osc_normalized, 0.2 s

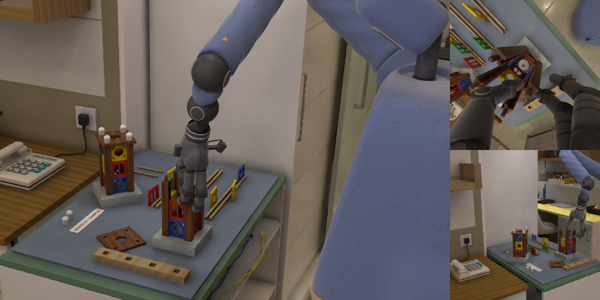R 629 -12 180, 25 -7 -97, -79 56 -24, 31, tips 0 -15 177, 15 57 178, -15 21 178. Base. Camera -287 1128 930, 53 -75 -39, -81 -58 4

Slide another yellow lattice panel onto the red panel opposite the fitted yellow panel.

[-0.005, 0.001, 0.253, 0.000, 0.000, 0.000, 0.59, 0.000, 0.000, 0.000, 0.000, 0.000, 0.000, 0.000, 0.000, 0.000, 0.000, 0.000, 0.000]
